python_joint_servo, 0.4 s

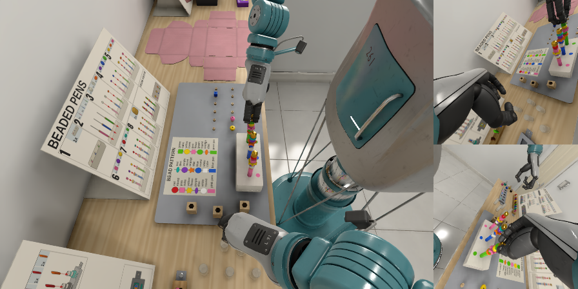R joints 108 29 -123 123 62 -28 37, 359 -16 175, -1 0 -100, 30 96 0, 7, tips 16 37 125, 23 58 125, 6 59 125. L joints 84 89 -90 130 73 -46 16, 393 311 212, 0 -1 -100, -86 51 0, 13, tips 17 -27 106, 17 -66 107, 6 -44 74. Torso joints 358. Base. Camera 438 398 660, 2 -55 -84, -100 -3 -1
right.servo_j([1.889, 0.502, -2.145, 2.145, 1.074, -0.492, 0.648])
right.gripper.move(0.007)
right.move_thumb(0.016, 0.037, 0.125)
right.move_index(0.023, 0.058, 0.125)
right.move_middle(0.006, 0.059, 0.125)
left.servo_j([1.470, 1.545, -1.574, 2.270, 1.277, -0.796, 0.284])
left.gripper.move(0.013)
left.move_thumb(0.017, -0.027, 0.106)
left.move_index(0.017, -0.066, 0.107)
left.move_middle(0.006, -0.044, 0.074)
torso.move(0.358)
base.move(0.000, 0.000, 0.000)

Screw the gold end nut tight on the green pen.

right.servo_j([1.654, 0.459, -1.916, 2.292, 0.666, -1.186, 1.492])
right.gripper.move(0.000)
right.move_thumb(0.016, 0.048, 0.121)
right.move_index(0.023, 0.055, 0.124)
right.move_middle(0.006, 0.053, 0.123)
left.servo_j([1.468, 1.544, -1.577, 2.266, 1.275, -0.792, 0.282])
left.move_thumb(0.017, -0.028, 0.106)
left.move_middle(0.006, -0.044, 0.073)
torso.move(0.359)
